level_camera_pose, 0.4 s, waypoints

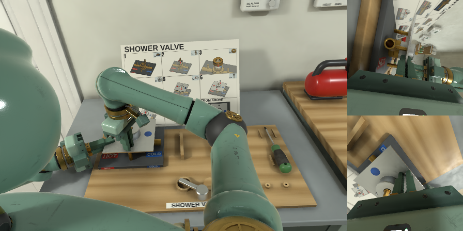R -158 508 513, 1 100 1, -41 2 -91, 8. L -218 523 542, 90 0 43, 0 -100 0, 4. Base. Camera 599, -3 62 78, 100 5 0
R460627378501600501459502409008 L445631385590500543500400500004 B500500500

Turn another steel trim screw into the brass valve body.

R460627378501600501404501473000 L446631385590500543500400500000
